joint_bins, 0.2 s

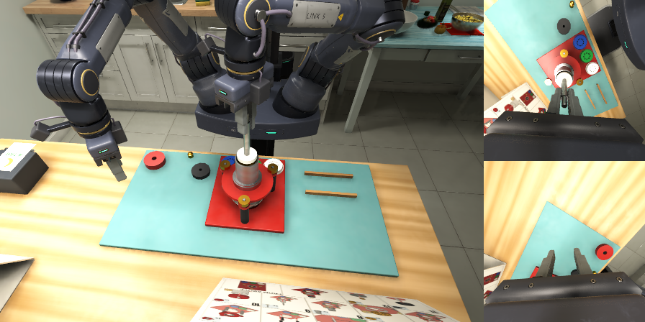R joints -7 33 -13 70 -14 77 54, 548 -283 1042, 0 0 -100, -81 -58 0, 37. L joints -8 46 54 63 -47 103 -72, 486 7 1140, 0 0 -100, -82 57 0, 13. Torso joints 513. Base. Camera 912 59 1495, -67 -10 -73, -12 99 -3

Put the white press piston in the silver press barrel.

128 128 128 128 128 128 128 86 129 128 128 131 128 125 129 1 128 128 128 128
